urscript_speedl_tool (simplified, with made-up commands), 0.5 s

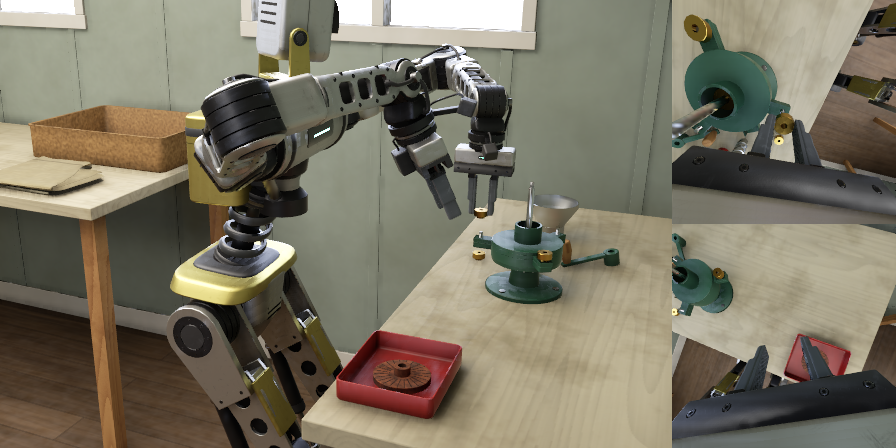R 172 362 1162, 42 91 7, 16 0 -99, 46. L 287 467 1480, -1 100 0, -95 -1 32, 25. Base. Camera 1425, 0 32 95, 100 0 0

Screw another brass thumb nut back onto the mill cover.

right: speedl(in_tool([0.000, 0.000, 0.000, 0.00, 0.00, 0.00]), a=5)
right: rq_move(149)
left: speedl(in_tool([-0.010, -0.004, 0.041, 0.00, -0.01, -0.23]), a=5)
left: rq_move(224)
set_base([0.000, 0.000, 0.000])
